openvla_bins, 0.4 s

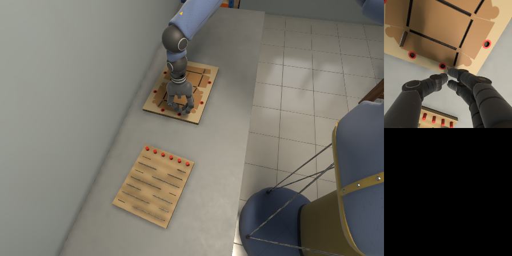R -48 -88 1017, 3 60 80, 100 -1 -3, 0, tips 0 -11 176, 15 8 178, -15 9 178. Base. Camera 904, -4 -50 -86

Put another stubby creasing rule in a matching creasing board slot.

144 110 145 127 140 150 1 128 128 128 128 128 128 128 128 128 128 128 128
